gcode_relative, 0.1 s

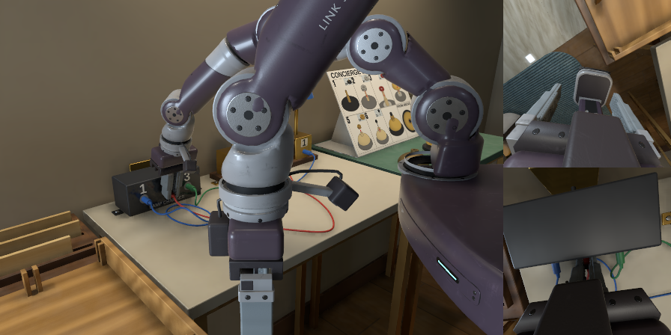R 598 -425 46, 20 -23 -95, -76 -65 0, 12. L 395 121 137, 0 0 -100, 0 -100 0, 94. Base. Camera 395 483 434, 1 -94 -34, -100 -1 -1

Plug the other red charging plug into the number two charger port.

T1 G91 G1 X0.0 Y0.0 Z0.0 A0.0 B0.0 C0.0 S0.5
M100 (base) -0.3 -0.7 0.1
